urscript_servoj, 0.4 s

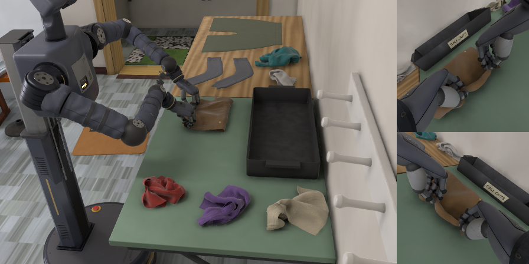R joints 58 -2 -92 89 21 -71 85, 448 200 27, -2 19 -98, 96 28 3, 0, tips 18 52 120, 22 61 127, 4 52 123, -12 56 120, -28 53 109. L joints 12 78 -41 116 56 -30 30, 442 313 28, -1 -19 -98, -97 26 -4, 0, tips 20 -50 121, 20 -63 127, 5 -55 124, -12 -52 120, -28 -55 109. Torso joints 702. Base. Camera 801 -1345 1019, -16 82 -55, 99 15 -6
servoj([1.0136, -0.0406, -1.6018, 1.5474, 0.3727, -1.2442, 1.4903]) # right
rq_move(255) # right
set_thumb([0.018, 0.052, 0.120]) # right
set_index([0.022, 0.061, 0.127]) # right
set_middle([0.004, 0.052, 0.123]) # right
set_ring([-0.012, 0.056, 0.120]) # right
set_little([-0.028, 0.053, 0.109]) # right
servoj([0.2140, 1.3607, -0.7243, 2.0191, 0.9828, -0.5281, 0.5318]) # left
rq_move(255) # left
set_thumb([0.020, -0.050, 0.121]) # left
set_index([0.020, -0.063, 0.127]) # left
set_middle([0.005, -0.055, 0.124]) # left
set_ring([-0.012, -0.052, 0.120]) # left
set_little([-0.028, -0.055, 0.109]) # left
set_torso([0.702])
set_base([0.000, 0.000, 0.0000])

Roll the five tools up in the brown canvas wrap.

servoj([1.0092, -0.0398, -1.6031, 1.5451, 0.3688, -1.2413, 1.4906]) # right
rq_move(223) # right
set_thumb([0.014, 0.032, 0.125]) # right
set_index([0.021, 0.058, 0.126]) # right
set_middle([0.004, 0.059, 0.125]) # right
set_ring([-0.013, 0.059, 0.121]) # right
set_little([-0.028, 0.061, 0.109]) # right
servoj([0.2179, 1.3522, -0.7274, 2.0132, 0.9839, -0.5376, 0.5264]) # left
rq_move(238) # left
set_thumb([0.014, -0.035, 0.124]) # left
set_index([0.021, -0.058, 0.125]) # left
set_middle([0.004, -0.059, 0.125]) # left
set_ring([-0.012, -0.058, 0.121]) # left
set_little([-0.028, -0.061, 0.109]) # left
set_base([0.000, 0.000, 0.0002])
